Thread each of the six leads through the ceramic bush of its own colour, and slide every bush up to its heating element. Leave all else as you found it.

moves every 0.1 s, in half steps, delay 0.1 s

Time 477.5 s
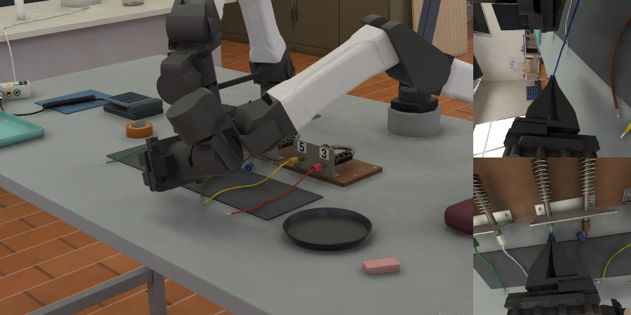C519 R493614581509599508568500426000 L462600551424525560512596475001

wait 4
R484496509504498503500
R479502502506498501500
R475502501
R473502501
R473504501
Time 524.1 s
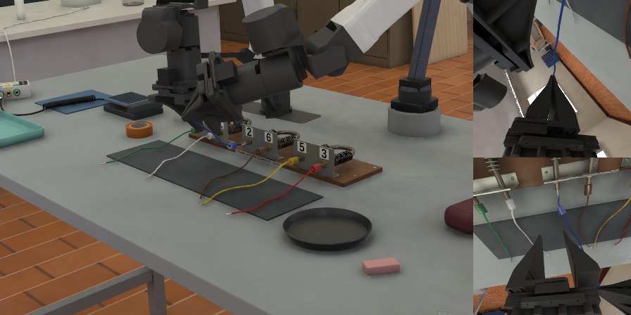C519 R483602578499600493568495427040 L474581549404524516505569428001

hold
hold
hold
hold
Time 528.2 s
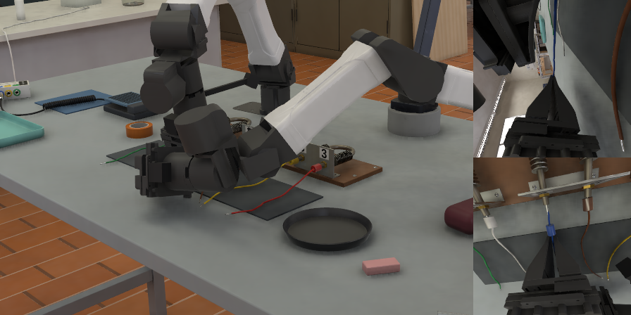C519 R489615576509599508567500426006 L458604553420513558493594468001

R525486499
R522486500
R521488498
R519488496
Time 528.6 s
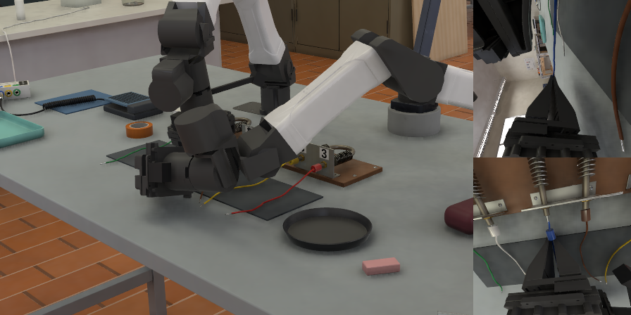C519 R492615578509599509567500426006 L458604553420513558493594468001

R516488493
hold
hold
hold
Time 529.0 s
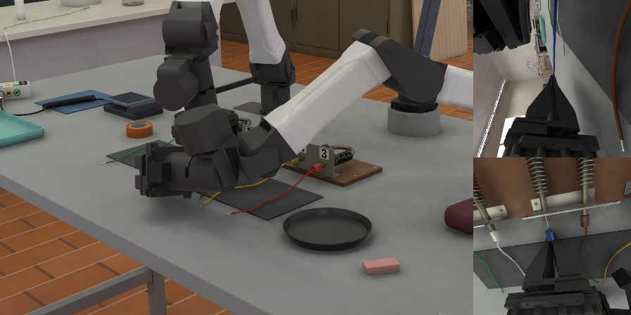C519 R493615578509599508567500426006 L458604553420513558493594468001

hold
hold
hold
hold
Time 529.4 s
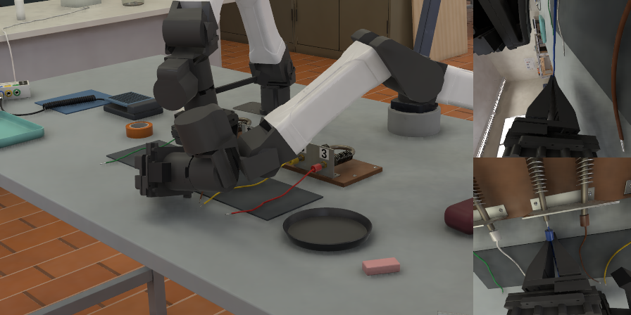C519 R493615578509599508567500426006 L458604553420513558493594468001

hold
hold
hold
hold
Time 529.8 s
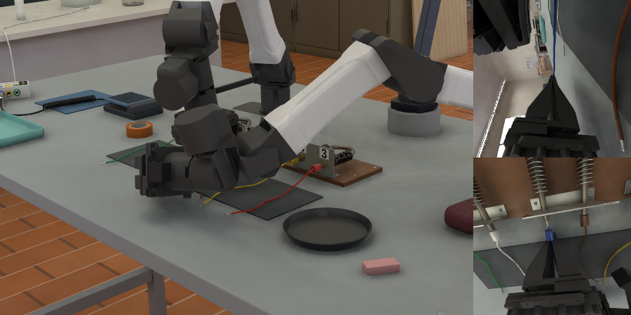C519 R493615578509599508567500426006 L458604553420513558493594468001

hold
hold
hold
hold
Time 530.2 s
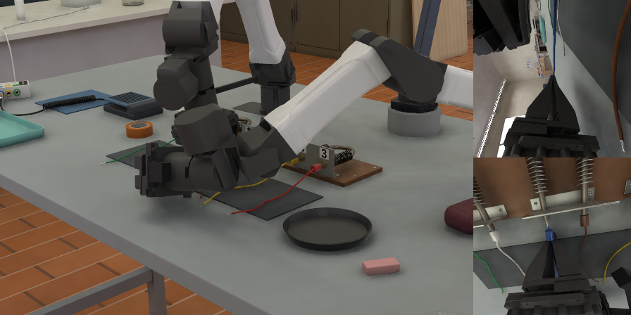C519 R493615578509599508567500426006 L458604553420513558493594468001

R511488496492502498500
R514490501494502499500
R516490501
R515488497492502498500
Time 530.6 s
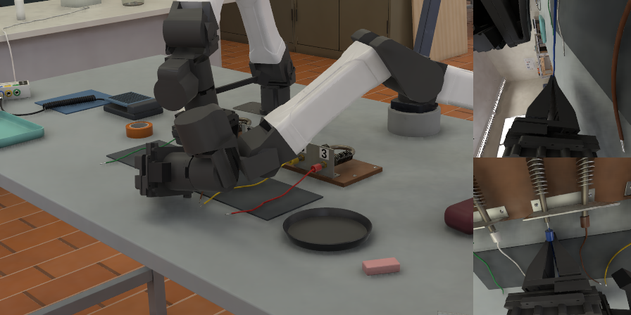C519 R494615579510599509567500426006 L458604553420513558493594468001

hold
R510486490490502500500
hold
hold
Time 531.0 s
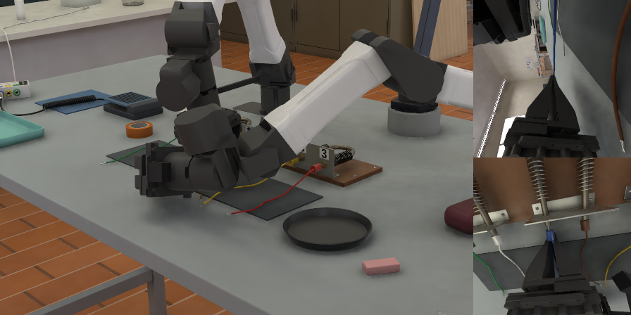C519 R494615580510599509567500425006 L458604553420513558492594468001

hold
hold
hold
hold
R511490494
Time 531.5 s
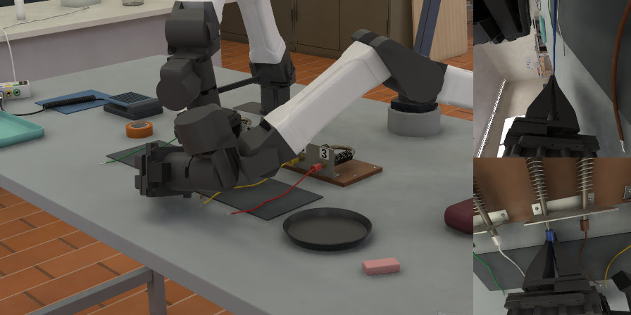C519 R494615579510599509567500425006 L458604553420513558492594468001

R515492497
R518492500
R518490500
R517488497
